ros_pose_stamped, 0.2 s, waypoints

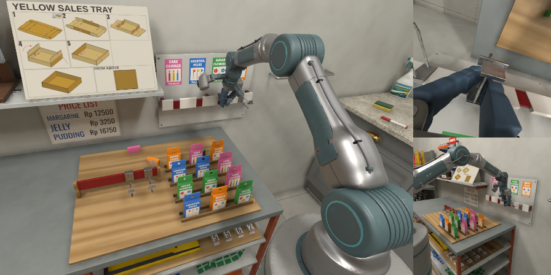R 799 -184 1001, 31 -7 -95, 16 99 -2, 3. Base. Camera -40 434 1507, 69 -44 -57, -49 -87 7
pose: {position: {x: 0.7985, y: -0.1839, z: 1.0009}, orientation: {x: 0.080, y: 0.983, z: -0.022, w: 0.162}}
gripper: {position: 0.0029}
base: {forward: 0.0000, left: 0.0000, turn_left: 0.000}

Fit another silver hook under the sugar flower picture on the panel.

pose: {position: {x: 0.7994, y: -0.1839, z: 0.9933}, orientation: {x: 0.080, y: 0.984, z: -0.022, w: 0.161}}
gripper: {position: 0.0000}
